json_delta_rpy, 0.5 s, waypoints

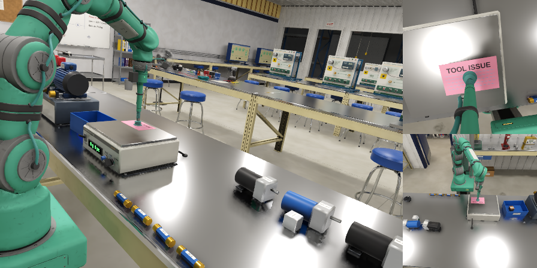R 522 246 146, 0 -1 -100, 0 -100 1, 0. Camera -67 -669 459, 69 67 -28, 72 -68 13

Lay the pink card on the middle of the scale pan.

{"arm": {"position": {"x": 5.6, "y": 54.9, "z": -5.9}, "rotation": {"roll": 0.7, "pitch": -0.1, "yaw": 0.0}}}
